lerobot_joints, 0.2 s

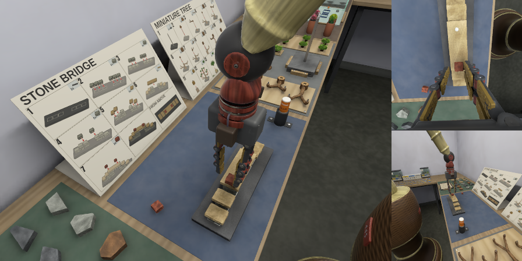R joints -8 9 41 101 0 29 -81, 506 64 113, 1 0 -100, -100 2 -1, 35. Torso joints 265. Base. Camera 397 365 545, 39 -60 -70, -86 -51 -4
{"j1.pos": -7.6, "j2.pos": 8.7, "j3.pos": 40.6, "j4.pos": 100.7, "j5.pos": -0.2, "j6.pos": 29.4, "j7.pos": -81.3, "grip.pos": 27, "t1.pos": 265.0, "forward.pos": 0.0, "left.pos": 0.0, "turn_left.pos": 0.0}

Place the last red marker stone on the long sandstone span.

{"j1.pos": -10.7, "j2.pos": 13.4, "j3.pos": 38.2, "j4.pos": 94.6, "j5.pos": -0.3, "j6.pos": 33.2, "j7.pos": -74.1, "grip.pos": 27, "t1.pos": 265.0, "forward.pos": 0.1, "left.pos": -0.2, "turn_left.pos": 0.0}
